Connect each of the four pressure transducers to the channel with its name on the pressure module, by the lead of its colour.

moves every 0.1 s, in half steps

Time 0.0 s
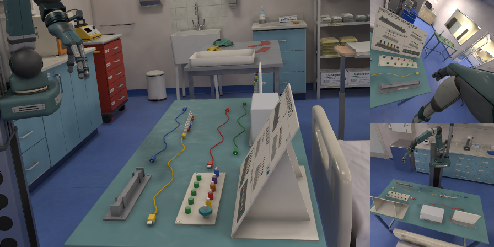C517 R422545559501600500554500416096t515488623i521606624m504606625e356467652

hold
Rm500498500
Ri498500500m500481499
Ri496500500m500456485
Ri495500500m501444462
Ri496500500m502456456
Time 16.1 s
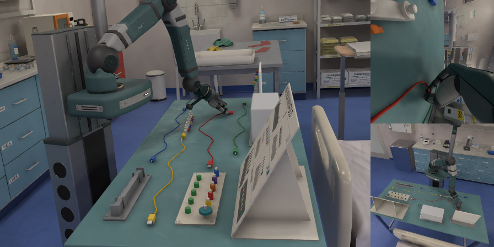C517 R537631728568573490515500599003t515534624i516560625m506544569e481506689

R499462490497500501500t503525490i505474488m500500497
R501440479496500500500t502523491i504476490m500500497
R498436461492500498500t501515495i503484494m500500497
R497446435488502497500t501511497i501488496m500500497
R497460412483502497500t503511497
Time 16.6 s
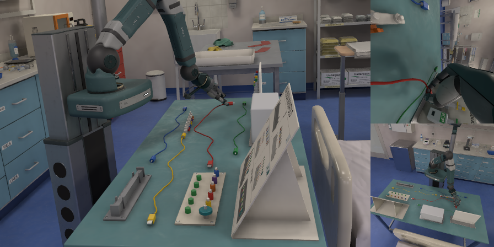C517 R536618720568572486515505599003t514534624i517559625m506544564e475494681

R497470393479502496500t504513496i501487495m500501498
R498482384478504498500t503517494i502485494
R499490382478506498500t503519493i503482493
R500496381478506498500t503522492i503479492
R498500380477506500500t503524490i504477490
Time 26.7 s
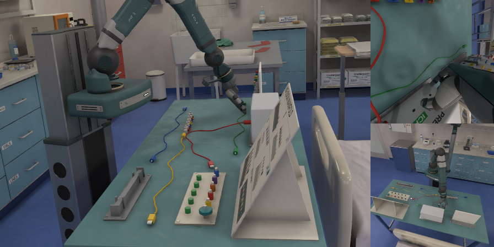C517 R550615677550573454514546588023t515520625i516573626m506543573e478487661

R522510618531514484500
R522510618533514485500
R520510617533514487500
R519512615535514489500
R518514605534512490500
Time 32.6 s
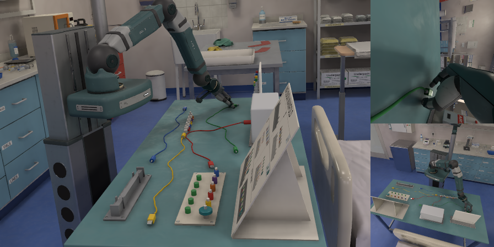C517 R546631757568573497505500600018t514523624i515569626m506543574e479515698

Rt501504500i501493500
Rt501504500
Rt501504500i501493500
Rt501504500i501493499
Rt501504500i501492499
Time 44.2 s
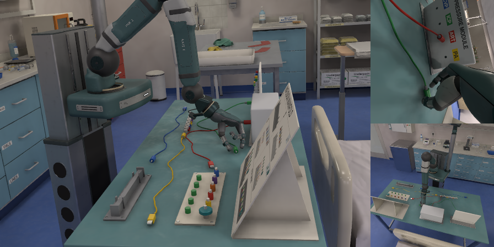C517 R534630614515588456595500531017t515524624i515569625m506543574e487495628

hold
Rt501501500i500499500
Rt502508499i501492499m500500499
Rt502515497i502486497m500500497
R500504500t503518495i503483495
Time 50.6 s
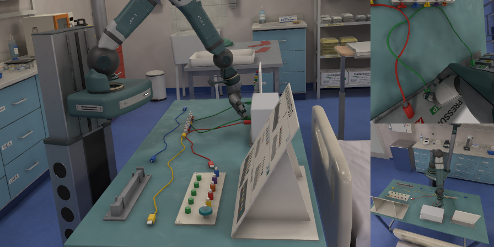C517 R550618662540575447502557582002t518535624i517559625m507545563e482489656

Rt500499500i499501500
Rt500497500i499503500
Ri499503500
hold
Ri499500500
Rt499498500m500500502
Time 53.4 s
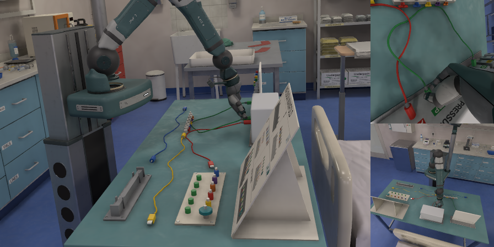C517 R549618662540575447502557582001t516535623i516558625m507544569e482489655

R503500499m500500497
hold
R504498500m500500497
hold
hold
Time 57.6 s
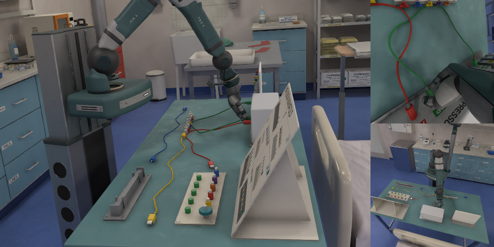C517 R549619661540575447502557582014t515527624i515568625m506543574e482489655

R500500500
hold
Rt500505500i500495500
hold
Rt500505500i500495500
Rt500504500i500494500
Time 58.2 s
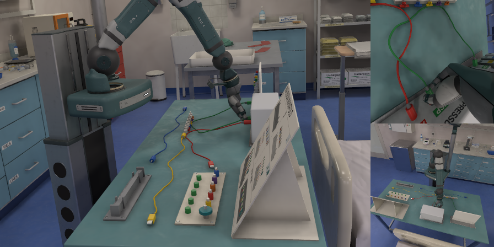C517 R549619661540575447502557582007t515531624i515563626m506543574e482489655

Rt500504500i500495500
Rt500504500i501494500
Rt500506498i501493498
Rt502520492i504479491m500500498
Rt504533485i507468483m500500497
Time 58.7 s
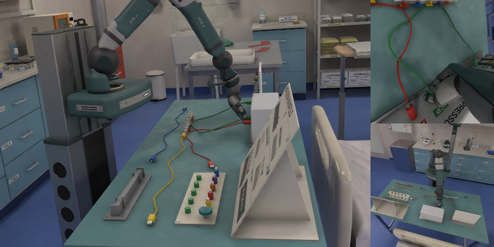C517 R549619661540575447502557582002t515533624i516558625m506544573e482489655

Rt505537481i507466480
Ri507466481m500500497
Rm500500497
Rm500500497
Rm500500497
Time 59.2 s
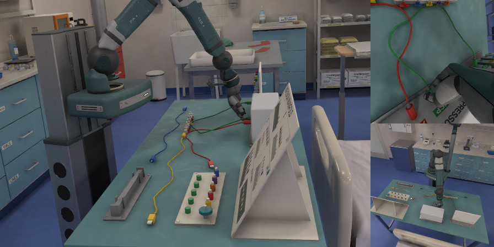C517 R549619661540575447502557582001t516535624i516558625m506544568e482489655

hold
Rm500500497
R500498500
R502496501
R503494502t504535482m500500497
R505494503
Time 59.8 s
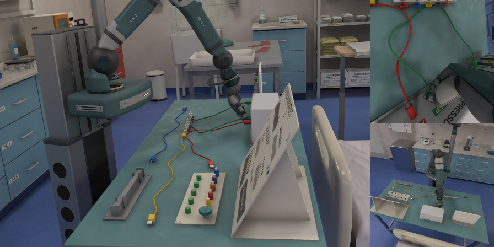C517 R549619661540575447502557582001t516535624i516558625m506544564e482489655

hold
R506496501
hold
hold
Ri507465480m500501499
R507498500
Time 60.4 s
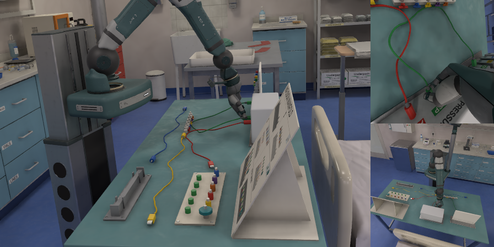C517 R549618662539575447501557582001t516535624i516558625m506544563e482489655

R511498497
R515496495t503536481i507464479
R519496495
R525496494
R527496493499500497500
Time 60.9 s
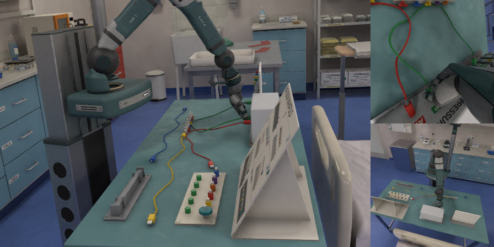C517 R550618661539575447501557582001t518536623i517559625m506545562e483490655

R526494495
R521494496t501533483
hold
hold
hold
R502496504t500517493i503479491
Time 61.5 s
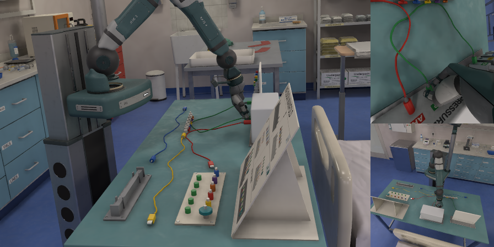C517 R552618660539575446501558582000t520538622i516560626m506545562e483490655

R490498508502500497500t500499500i500499500
R490498508t500498500i500502500
Rt500497500i500504500
Rt499492500i500509499m500500502
R497494501t497490500i499510499m500497504
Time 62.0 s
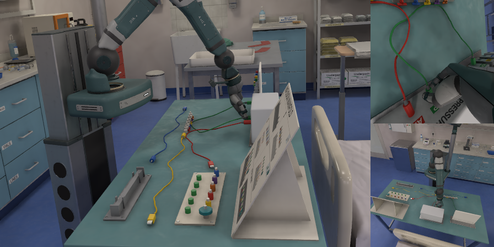C517 R550618661540575447502557582007t520533623i516564626m506545563e482489655

R485476502501500498500t496490501i499506500m500499507
R471456498503504495500t496495501i499501500m500500506
R464448471506518490500t498499501m500500506
R462452435510532487500m500500505
R462466404512544484500
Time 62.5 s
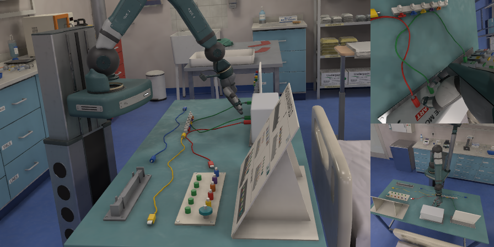C517 R543608656538575446515553584017t516524624i515570625m507543572e472481651

R460476389513550482500
R458484381514554481500m500500502
R457490378512554479500
R456496375513556478500
R456500375512556477500
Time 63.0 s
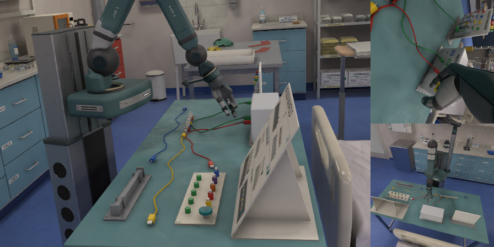C517 R533605630526576441556538573017t516525624i515569625m507543574e462475640

R457504374512558477500
R457510374510556476500
R456520375509556473500
R456530380508554475500
R460542392507548476500
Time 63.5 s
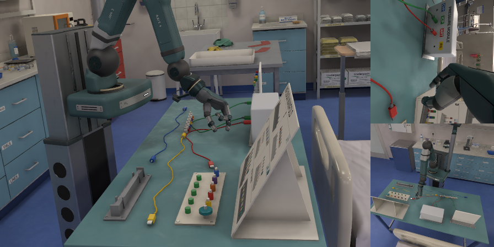C517 R522607599513579440592514538017t516525624i515569625m507543574e464477626

R463550410505538480500
R470552442501526487500
R474546470500514493500
R482532487499506497500
R492516493498502499500
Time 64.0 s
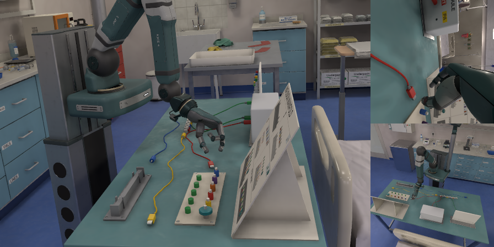C517 R514620584508580440599500513017t516525624i515569625m507543575e473488614

R498506496
hold
hold
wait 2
R493518503
R489534507
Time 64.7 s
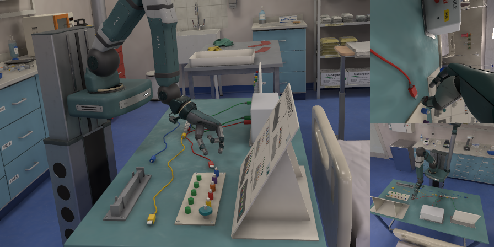C517 R513621583508579440599500513017t516525624i515569625m507543575e475489612

R489540507498500499500
R494536506
R496530502
R499526502500500500500
R500516500
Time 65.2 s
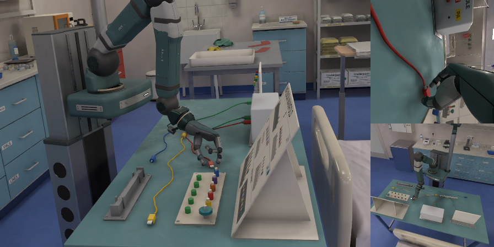C517 R512630584508579439599500513017t516525624i515569625m507543575e482498608

R500506500
Rt501500500
hold
Rt501505500i500495500
hold
R500504500i500495500
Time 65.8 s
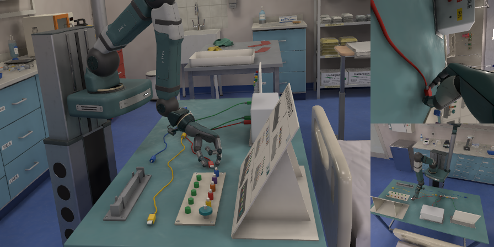C517 R512631584508579439599500513012t514528624i515567626m507543575e482499608

Rt501505500i501494500
Ri501494500
R500504500t501504500i501493500
Rt501505500i501492499
Ri501491499
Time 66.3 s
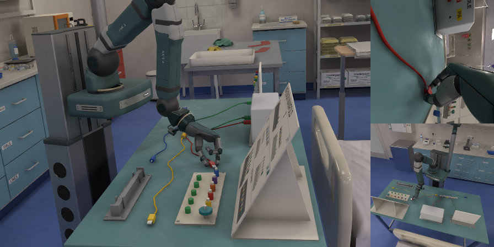C517 R512631584509579439599499513005t515533625i515563626m507543575e482499608

Rt500505500i501491499
Rt501503499i501493498m500500499
Rt501510496i502487495m500500497
Rt502517494i503480492
Rt503518493i504479492m500500497
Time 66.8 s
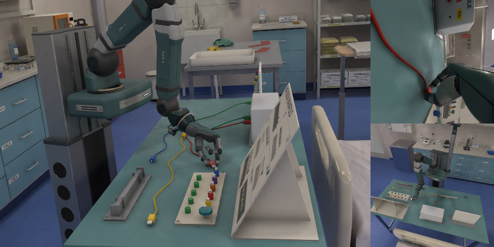C517 R512631584509579439599499513002t515535624i515560626m507543572e482499608

Rt502517494m500500497
Rm500500497
Rm500500497
Rm500500497
hold
Rm500500497
hold
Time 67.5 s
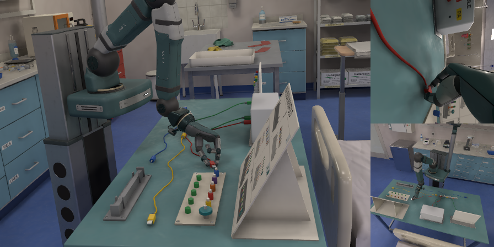C517 R512631584509579439599499513002t515535624i516561626m507543566e482499608

Rm500500497
hold
hold
R512478500501498503500t503524490i504472487m500501499
R525450501501496503500t503525489i505471486
R536432515500492500500t503526488i504471486m500501499
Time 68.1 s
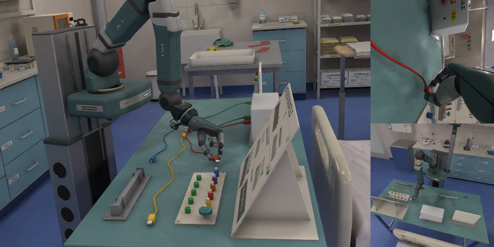C517 R515624585510579439599500515002t515535624i517560626m507544563e479494611

R538432537500486500500t503520493i503477491m500501499
R545430560500480500500t502512496i502485495
R550428575500476500500i502486495
R554426584500474500500t502514496i503484495
R553426586500474500500t502517494i503481493
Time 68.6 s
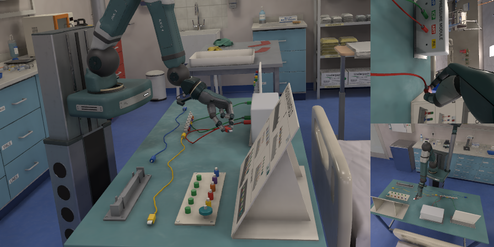C517 R528605602521578442594500534003t515534624i516560626m507545563e467479627

R553426586501476498500t503520493i504479492
R554426589503476499500t503523491i504476490
R552430592502476501500t503525489i505474488
R548440595500474500500t504528488i504471486
R539458594501476498500i502471486
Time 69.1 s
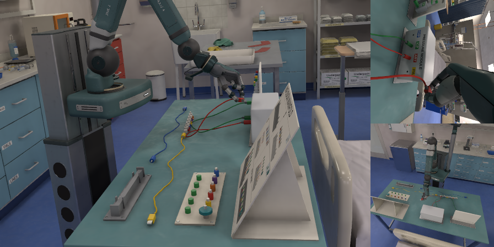C517 R541588624534578448584500554002t514535624i516559626m507545563e453471639

R530478598501476498500i505472486
R522500607501474498500
R516516620501472498500
R511524624503472499500
R510528626502472501500
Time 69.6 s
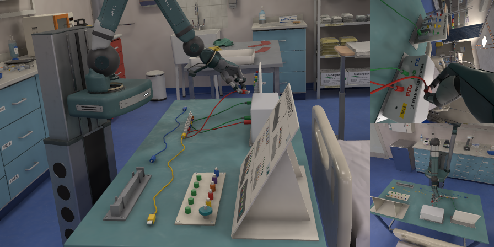C517 R546589653545578457570499572003t515535624i516559626m507545563e456472646

R508530626500472500500
R508532626501472498500
R509532627501472498500
R509530627501474498500
R507530628503474499500
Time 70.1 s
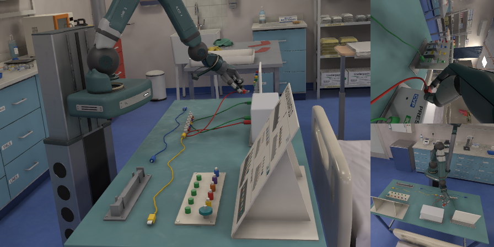C517 R549596681554578468552499585003t515535624i516559626m507545563e465478657

R505530627502476501500
R508530626502476501500
R509530625501478498500
R508532626501478498500
R506532625503480499500
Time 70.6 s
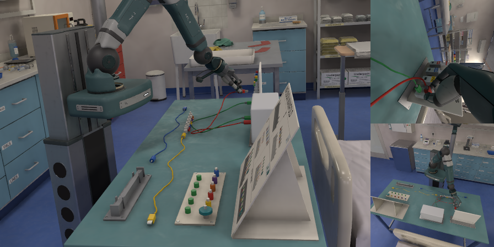C517 R552604716560578480532499595003t515535624i516559626m507545563e472487671

R506530625502482501500
R508530626502482501500
R509530625501482498500
R508530622501484498500
R511530609503486499500
